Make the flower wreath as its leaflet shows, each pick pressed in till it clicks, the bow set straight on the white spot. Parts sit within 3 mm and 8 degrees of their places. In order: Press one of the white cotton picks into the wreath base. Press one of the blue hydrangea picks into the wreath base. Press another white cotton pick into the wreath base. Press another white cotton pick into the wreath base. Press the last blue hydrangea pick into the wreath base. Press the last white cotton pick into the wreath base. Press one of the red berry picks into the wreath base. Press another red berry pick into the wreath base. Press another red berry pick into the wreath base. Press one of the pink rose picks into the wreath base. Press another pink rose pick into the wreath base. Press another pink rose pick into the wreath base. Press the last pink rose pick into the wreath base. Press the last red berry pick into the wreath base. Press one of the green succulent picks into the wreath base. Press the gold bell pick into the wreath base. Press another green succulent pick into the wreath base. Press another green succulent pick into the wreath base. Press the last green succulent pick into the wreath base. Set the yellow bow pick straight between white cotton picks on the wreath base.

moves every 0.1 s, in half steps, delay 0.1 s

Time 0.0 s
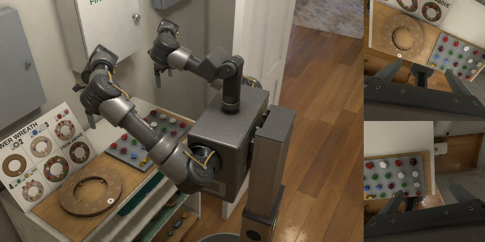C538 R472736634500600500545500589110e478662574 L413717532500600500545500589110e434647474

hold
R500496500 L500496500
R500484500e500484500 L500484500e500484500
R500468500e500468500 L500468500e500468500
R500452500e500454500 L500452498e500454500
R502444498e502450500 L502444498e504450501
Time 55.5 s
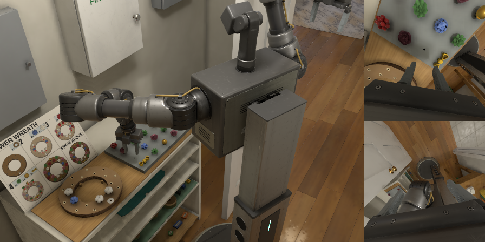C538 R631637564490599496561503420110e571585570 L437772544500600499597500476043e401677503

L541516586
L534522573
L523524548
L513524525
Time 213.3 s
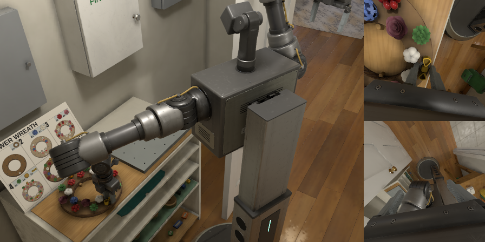C538 R631636563490599496561503420110e571585570 L417786485500600500582500443028e412679437

hold
hold
L500488500
L502470500
L502446502
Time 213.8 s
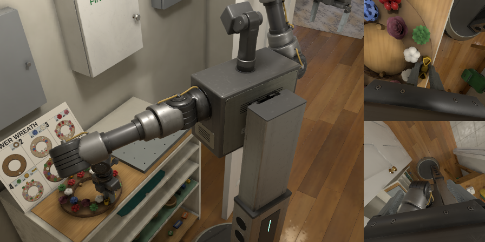C538 R631636563490599496561503420110e571585570 L417784485500600500582500443024e412678437

L502428502
L502442500
L500472500
Le496492501
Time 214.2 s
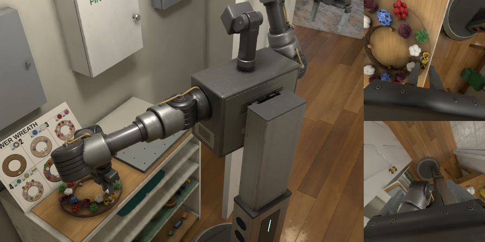C538 R631637563490599496561503420110e571585570 L418773485500600500582500443024e415677432

Re500500500
Le495486503
Re498502489 L502500500e497488504
Le497484505
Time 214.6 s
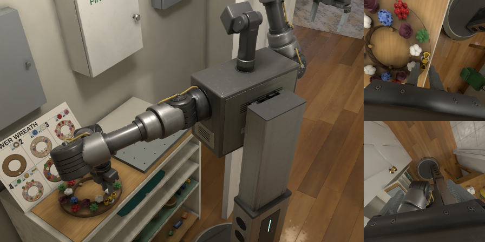C538 R631637564490599496561502420110e571585570 L417773486500600500582500443024e415676432

Re500500500
Le498488502
Re500502492 Le497488505
hold
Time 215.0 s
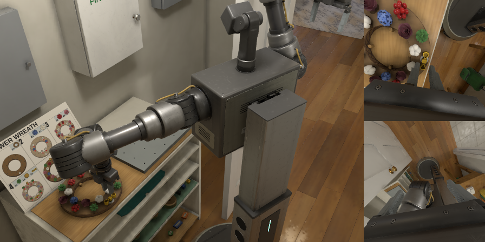C538 R631637564490599496561503420110e571585570 L418773486500600500582500443024e415674433

L500500498
Le499486504
Re500500500 Le497484505
hold
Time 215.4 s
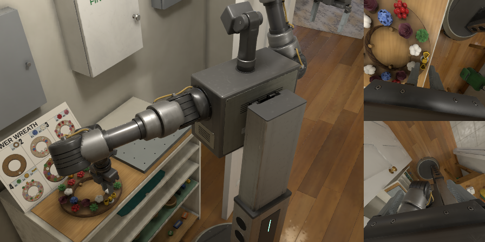C538 R631636563490599496560503420110e571585570 L418773486500600500582500443024e414672434

Le498484508
hold
Le496486509
Re500500500
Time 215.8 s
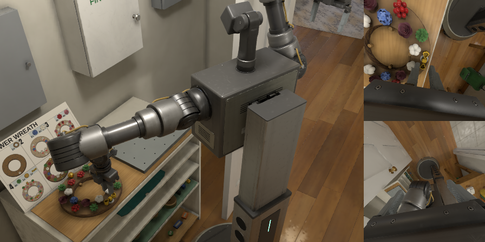C538 R631636563490599496561503420110e571585570 L418773486500600500582500443024e413670435

Le496482509
hold
Le493474515
hold
